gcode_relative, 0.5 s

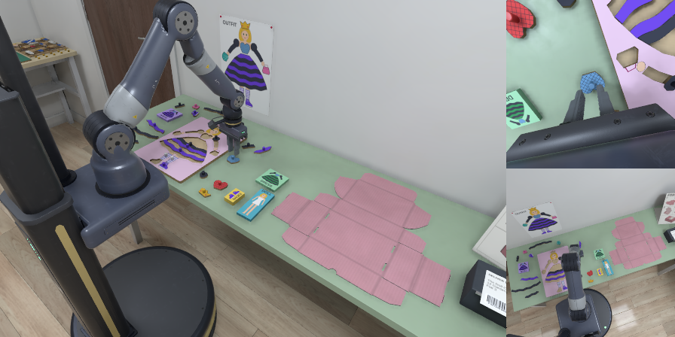R 483 -90 51, 0 -1 -100, 11 99 -1, 24. Base. Camera -288 -776 763, 63 48 -61, 62 -79 2

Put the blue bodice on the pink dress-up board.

G91 G1 X-1.8 Y2.2 Z-9.6 A0.4 B-0.1 C0.5 S24.4
